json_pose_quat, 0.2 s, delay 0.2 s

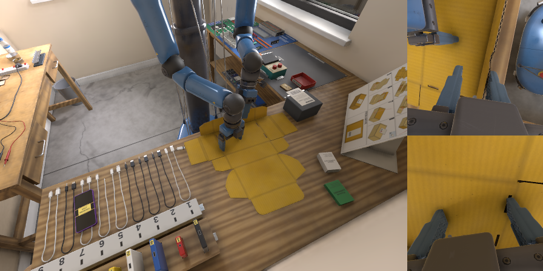R 458 -46 15, 0 0 -100, 23 -97 0, 90. L 375 53 73, 26 -26 -93, -96 6 -29, 37. Base. Camera 882 -307 688, -59 19 -78, 38 92 -6
{"right": {"position": [0.458, -0.046, 0.015], "rotation": [0.000, -0.993, -0.117, -0.002], "gripper": 0.090}, "left": {"position": [0.375, 0.053, 0.073], "rotation": [0.010, -0.661, 0.726, -0.188], "gripper": 0.037}, "base": [0.000, 0.000, 0.000]}

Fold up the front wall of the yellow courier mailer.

{"right": {"position": [0.456, -0.047, 0.009], "rotation": [0.001, -0.993, -0.120, 0.001]}, "left": {"position": [0.388, 0.053, 0.055], "rotation": [0.001, -0.673, 0.724, -0.153], "gripper": 0.024}}
